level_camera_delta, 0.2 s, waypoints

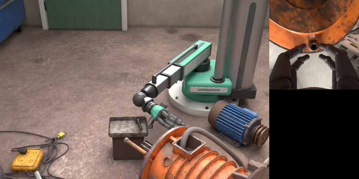R 186 877 1140, 68 15 -72, 52 60 61, 35, tips 18 -29 148, 18 22 147, -18 22 147, -18 -22 146. Camera 1184, 0 51 86, 100 1 0

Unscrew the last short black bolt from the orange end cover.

R498498495523505474491t500506499i500495500m500495500r500504500
